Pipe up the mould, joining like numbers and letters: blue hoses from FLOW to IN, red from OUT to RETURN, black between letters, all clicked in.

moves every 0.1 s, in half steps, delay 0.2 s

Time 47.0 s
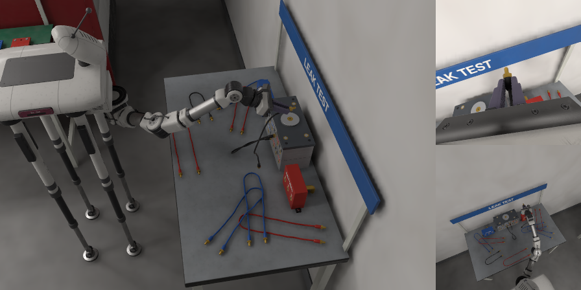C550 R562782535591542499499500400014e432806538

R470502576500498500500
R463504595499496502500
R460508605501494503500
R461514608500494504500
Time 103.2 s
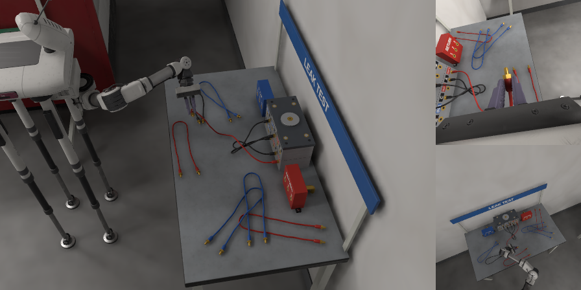C550 R462831583524569432405500468015e380792561

R502404510490448493500e458504467
R503412508490452493500e462506468
R503422508492458494500e478518472
R502442505495470496500e489520477
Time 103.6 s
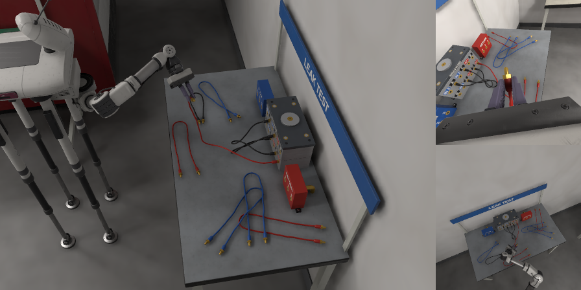C550 R463810585552563442425500434015e371793554

R501464503497480496500
R501482503499490497500
hold
R500500500500500500500
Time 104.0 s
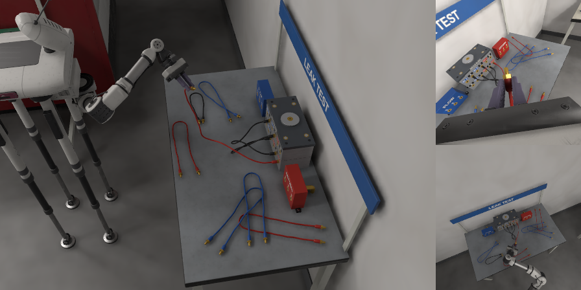C550 R463798586565559452440500420015e369795550

hold
hold
hold
hold
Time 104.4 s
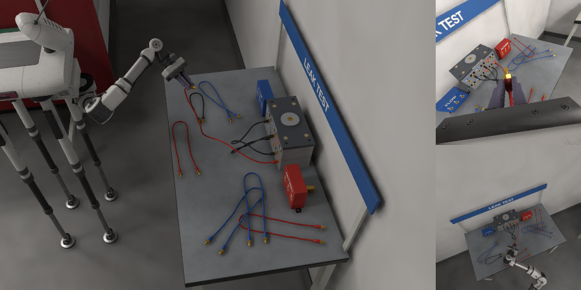C550 R463798586565559452441500420015e369795550

R499502502
hold
hold
hold
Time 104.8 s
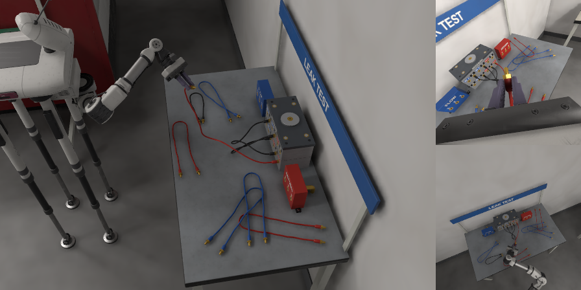C550 R463798587565559452441500420015e369795550

hold
hold
Re510512498
Re519524498
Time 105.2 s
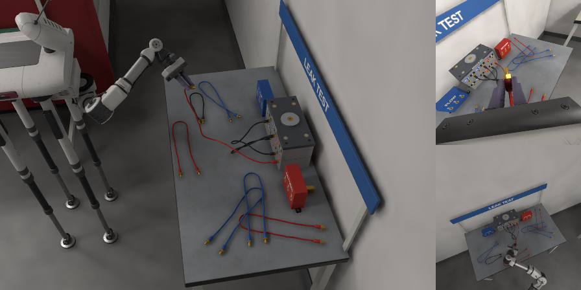C550 R463799587565559452441500420015e369795550

R502500501
hold
hold
hold
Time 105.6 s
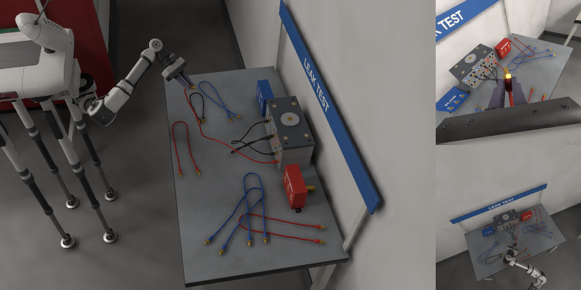C550 R463799587565559452441500420015e372798550

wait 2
B501497500
B504492500
B507487500
B509482500
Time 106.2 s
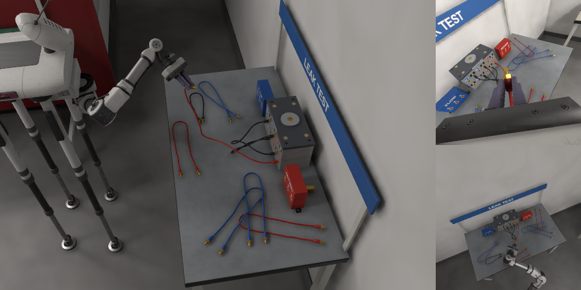C550 R463798586565559452441500420015e372798549

B511477500
B513473500
B515470500
B517466500
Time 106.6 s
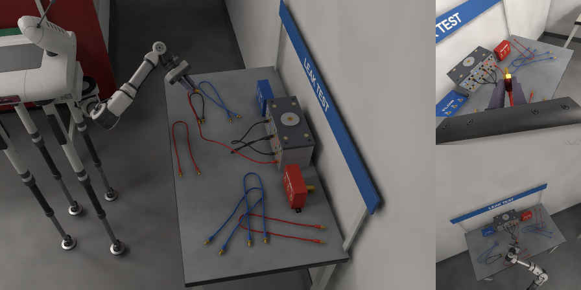C550 R469798578565559452441500420015e379798540

B519463500
B520461500
B520459500
B521458500
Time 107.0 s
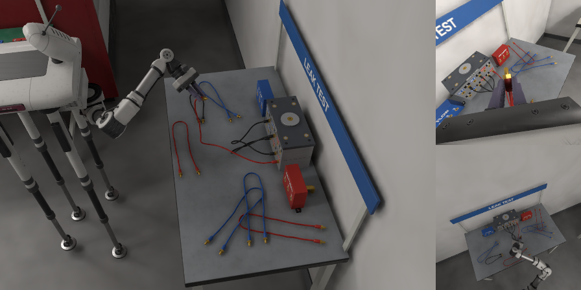C550 R480798563565559452441500420015e389798526

B521457500
B521457500
B521458500
B520460500
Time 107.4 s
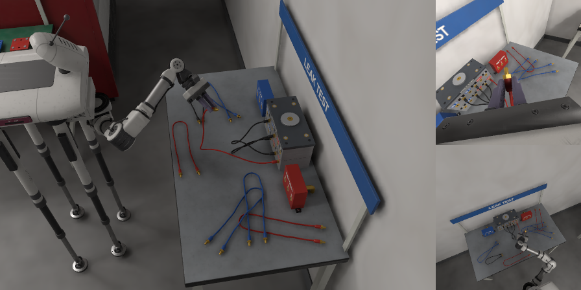C550 R491799548565559452441500420015e401798509

B519462500
B518464500
B517467499
B515471499
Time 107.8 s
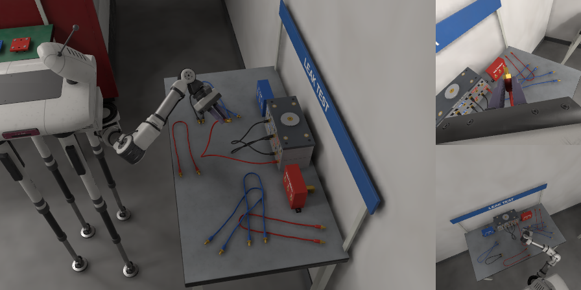C550 R502798532565559452441500420015e412798494

B512475500
B510479501
B508484500
B506489500
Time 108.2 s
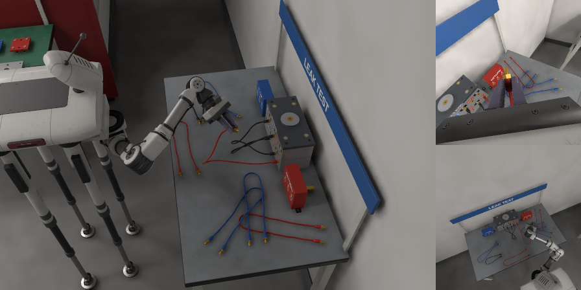C550 R510799521565559452441500420015e419798483

B503494500
hold
hold
hold
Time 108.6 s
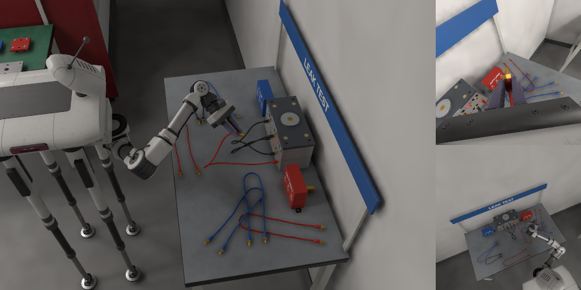C550 R513799517565559452441500420015e422798480

hold
hold
hold
R504522495503494504500
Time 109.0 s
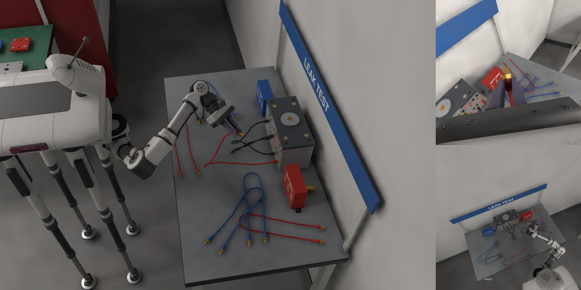C550 R513799517565559452441500420015e421798480

R509548491505488509500
R515576483509480513500
R519596480511474519500
R518612476512472521500
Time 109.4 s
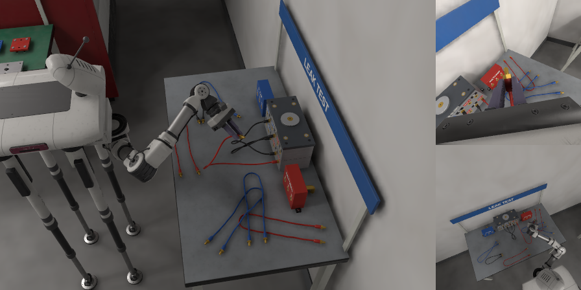C550 R514805516565563457446500416015e421805476

R519618474511470523500
R521622475510468525500
R524620478509468522500
R531618482505468518500
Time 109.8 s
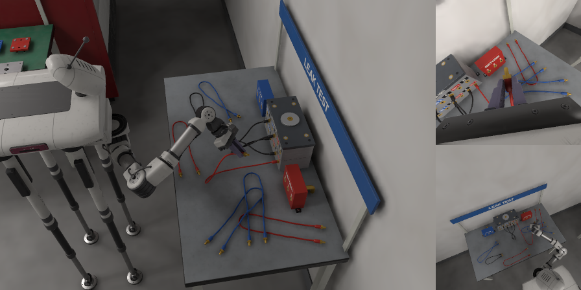C550 R519833510560578480468500405015e419822469

R539614488502468514500
R548610497502468510500
R556606503500470504500
R564598506499472502500
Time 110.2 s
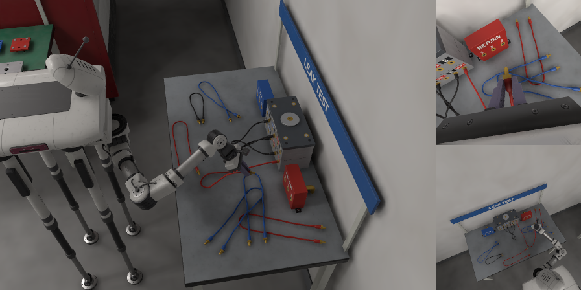C550 R526855507554584494489500401015e421837468

R566588510500476500500
R566576510498482499500
R565568509498488499500
R560558509500492500500
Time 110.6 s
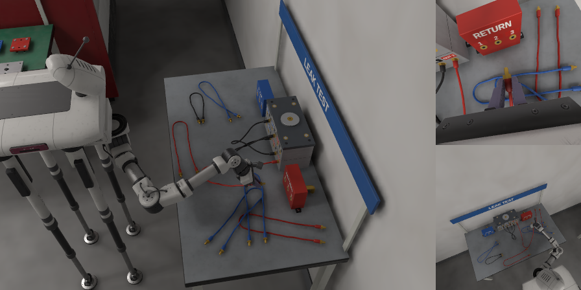C550 R540877509552585505509501400015e428847473

R556550509500494500500
R549538508
R541528507
R523514502499500497500
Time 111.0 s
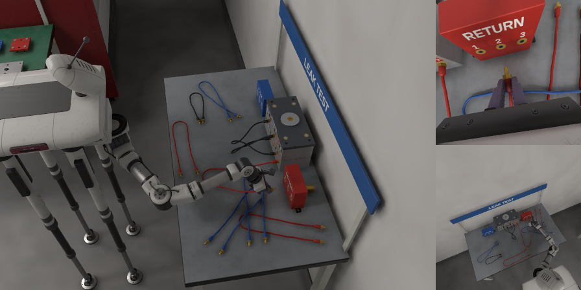C550 R552889511552585508515500401015e437851480

hold
hold
hold
hold
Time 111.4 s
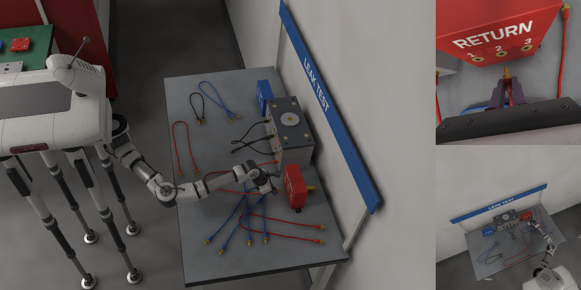C550 R557892512553585508515500401015e439852482

hold
hold
R500498500
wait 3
R515500505
R529498509
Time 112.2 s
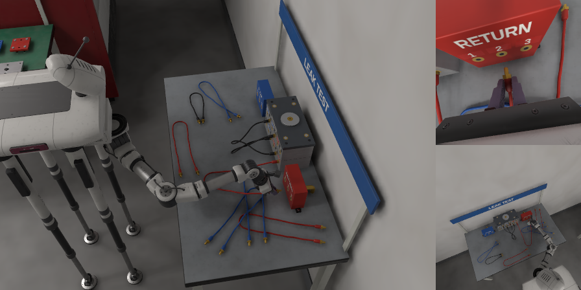C550 R557892512553585508515500401015e439852482

R531498510
R526498506
R521498503
R516500503
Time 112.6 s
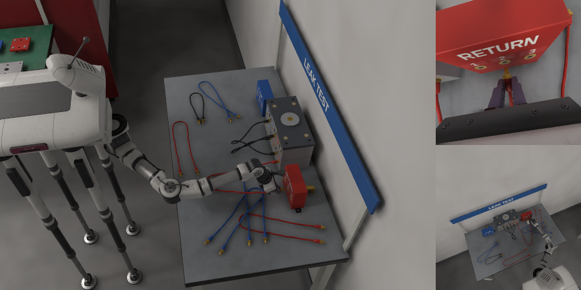C550 R562892513552585508515500401015e444851487

R514500503
R513500502
R510500503
hold
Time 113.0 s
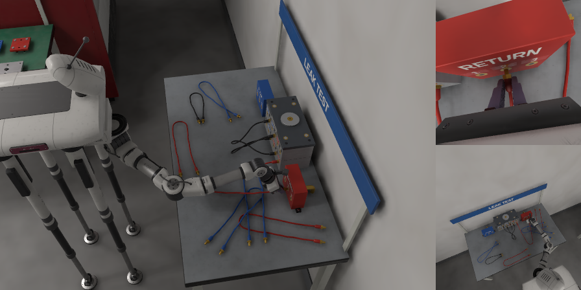C550 R565891514552585508515500401015e446850490

hold
hold
R516502503
R526502506
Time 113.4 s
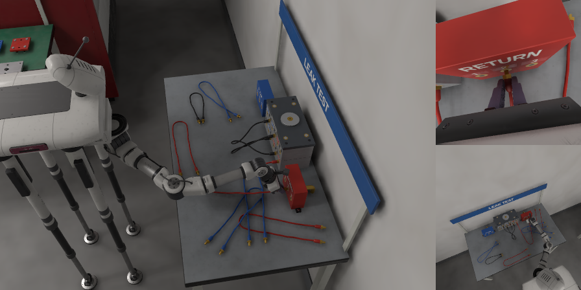C550 R565891514552585508515500401015e447850490

R532502507
R532504507
R526504506
hold
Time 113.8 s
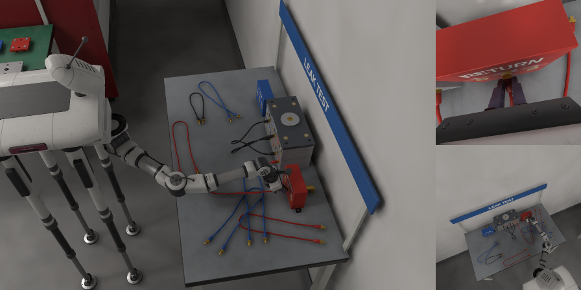C550 R568891514550586507515500401015e450849494

R513504504
R505504503
R499504502
R497504501
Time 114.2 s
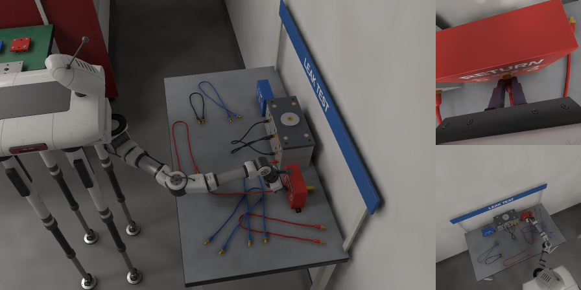C550 R568891514551585507515499401015e449849493

hold
hold
R496504503502500501514
hold
hold
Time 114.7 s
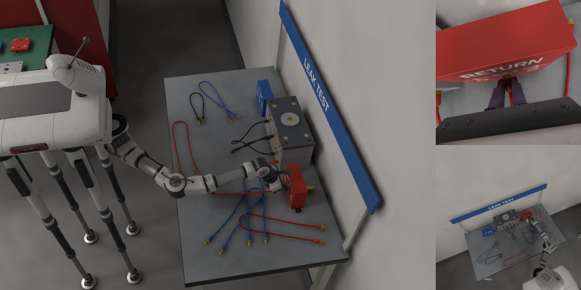C550 R568891514553584508515500401015e448849492

hold
R498498499
R488480497
R474458494
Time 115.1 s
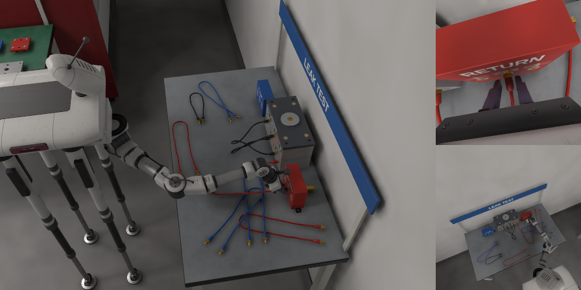C550 R567891514553585508515500401029e448850491

R453438491e466486461
R435430491
R417436488
R404446487
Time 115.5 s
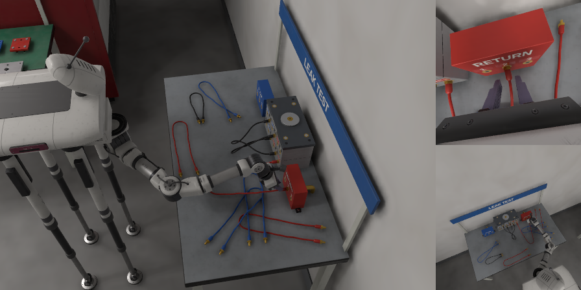C550 R556878512553585508515500401029e441846483

R394458484
R391466483
R396472485
R409476487
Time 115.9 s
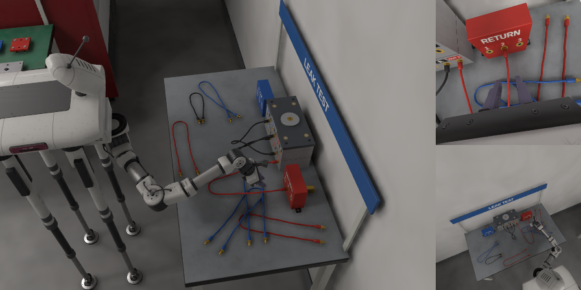C550 R536869509553584508515500401029e424845470

R431484491
R453490493
R475496497499498502500
hold
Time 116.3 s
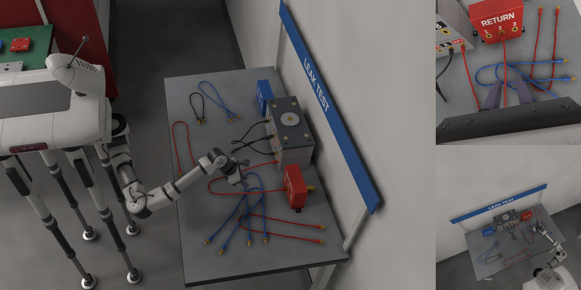C550 R520865507553584508515500401029e412844464

R500500500
hold
B500501500
B498505500
B496513500
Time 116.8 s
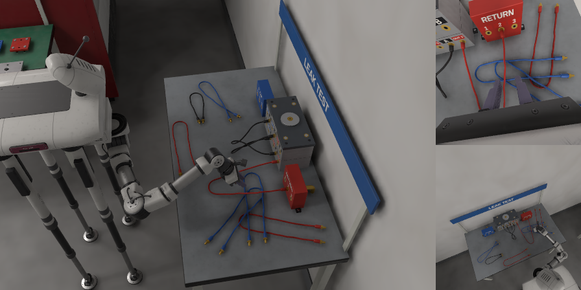C550 R519865507552585508515500401029e411844464

B493522500
B491529500
B489533500
B489535501
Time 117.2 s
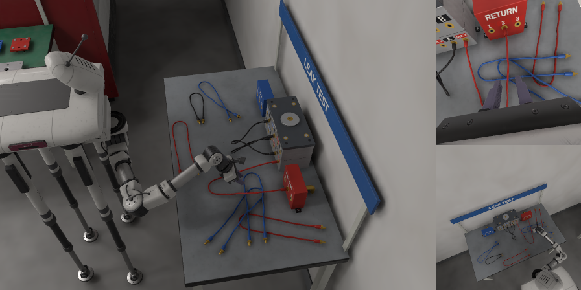C550 R516865513552585508516500401029e407844472

B489535501
B490531500
B492525500
B494517500
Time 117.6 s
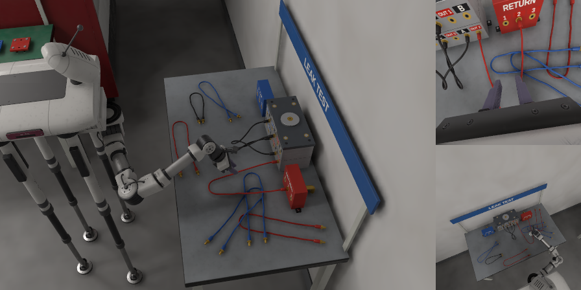C550 R509865528552585508516500401029e401844486

B497509500
hold
hold
hold
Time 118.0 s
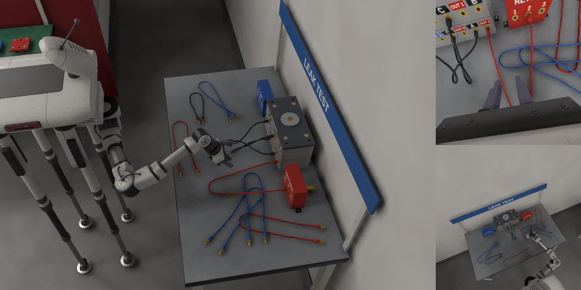C550 R506865534552585508516500401029e398844490

hold
hold
hold
R499502520500506500500
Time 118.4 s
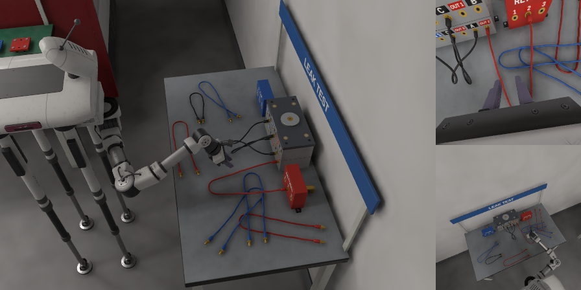C550 R506865533552585508516500401029e398844490

R500502542501514498500
R501504567499522497500
R501506585499530497500
R500506605500536496500
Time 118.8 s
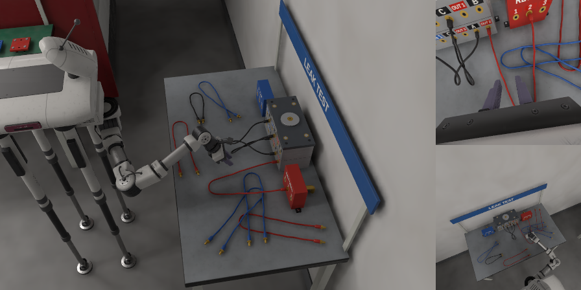C550 R506865539553584505508500400029e402843492

R500506615500540496500
R498508619502542496500
R499508617500542496500
R498506619500540496500
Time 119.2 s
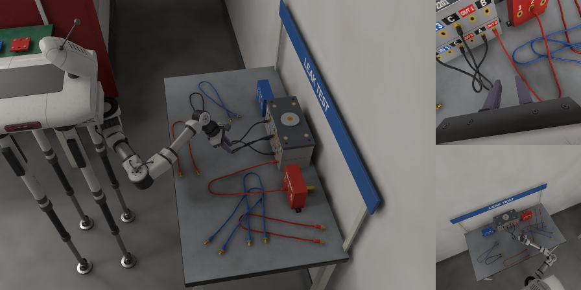C550 R505867562555583489481499402029e419837502

R495506620499540497500e593450607
R495508620499542497500e579412621
R496506618499542497500e567404637
R496506618499542497500e556430645
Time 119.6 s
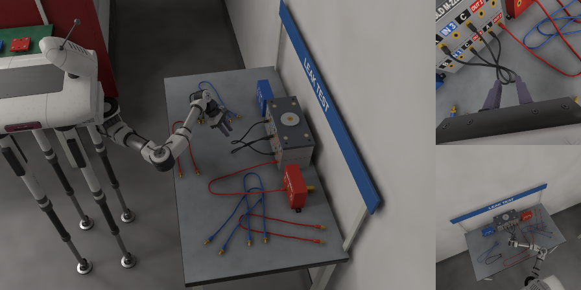C550 R504869591550581470449499414029e439825526

R493508619499540497500e546452653
R493508621497540496500e536478655
R493506621497540496500e523488660
R493508621499540497500e510498663
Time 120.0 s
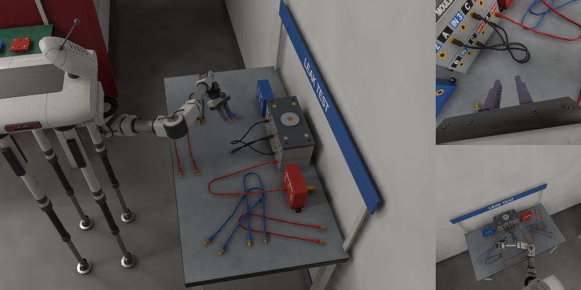C550 R503870613541579456427499431029e450814559

R492510618499540497500e496506665
R494526608496538498500e482520660
R499542593496534498500e474540645
R505564558498522499500e482554598
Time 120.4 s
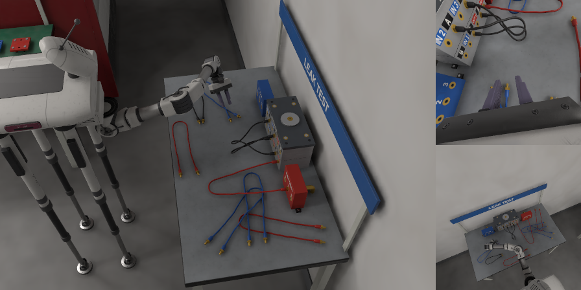C550 R502873639527578443410500457029e449816594

R508578520500512500500
R511570496
R508550493501500498500
R504526495
